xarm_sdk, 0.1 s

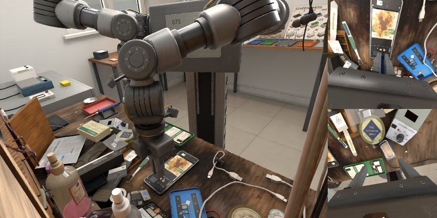R 371 -140 92, 0 0 -100, -41 -91 0, 88. L 588 18 48, -1 0 -100, 50 87 0, 8. Base. Camera 912 215 425, -80 -39 -47, -38 92 -11
right.set_servo_cartesian([370.7, -139.9, 92.0, -179.9, 0.0, -24.0])
right.set_gripper_position(681)
left.set_servo_cartesian([588.1, 18.0, 47.7, -180.0, -0.3, 150.3])
left.set_gripper_position(64)
base.move(0.0, 0.0, 0.0)

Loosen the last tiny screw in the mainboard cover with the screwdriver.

right.set_servo_cartesian([370.5, -139.8, 91.9, -179.9, 0.0, -24.0])
left.set_servo_cartesian([588.1, 21.1, 47.7, -180.0, -0.3, 121.2])
left.set_gripper_position(2)
